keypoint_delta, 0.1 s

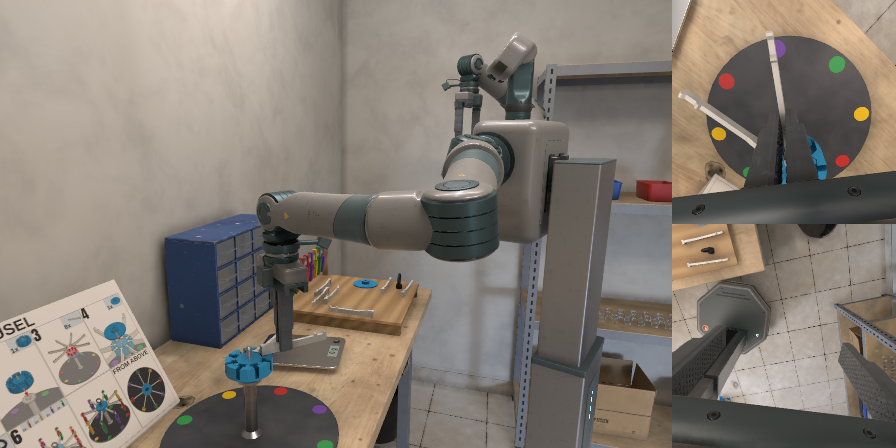R 467 23 1646, 0 100 0, 63 0 78, 128. L -101 394 814, 0 100 0, 50 0 -87, 5. Base. Camera 571, 0 19 98, 100 0 0

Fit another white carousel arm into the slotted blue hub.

R500500500 L501507500497500504502500495 B500500500
